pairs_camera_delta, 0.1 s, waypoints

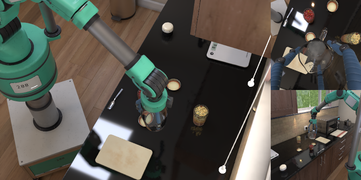R 80 101 1458, 6 43 90, 72 -64 26, 108. Camera 1430, -3 -57 -82

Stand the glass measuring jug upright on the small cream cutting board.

position x=-44 y=+35 z=-15 rotation rx=-4.7 ry=-1.7 rz=+1.3 grip=-10
